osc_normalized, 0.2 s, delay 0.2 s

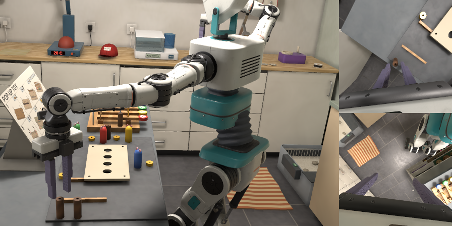R 346 -372 312, 0 0 -100, 0 100 0, 128. L 83 828 95, 0 0 -100, -5 -100 0, 38. Base. Camera -689 1448 693, 53 -77 -35, -81 -58 7

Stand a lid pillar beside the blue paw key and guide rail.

[0.000, 0.000, 0.000, 0.000, 0.000, 0.000, -1.00, -0.003, -0.001, -0.066, 0.000, 0.000, 0.000, 0.40, 0.000, 0.000, 0.000]
